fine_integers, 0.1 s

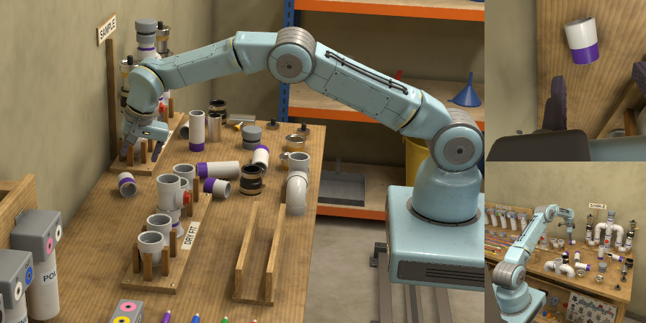R 802 7 116, 32 -3 -95, -89 -35 -29, 63. Base. Camera 320 1687 903, 11 -90 -42, -99 -14 3
80207,728,11642,-24212,16880,-4208,6295,0,0,0

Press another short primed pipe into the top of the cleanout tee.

80977,417,9427,-24976,16780,-5361,6295,0,7,0
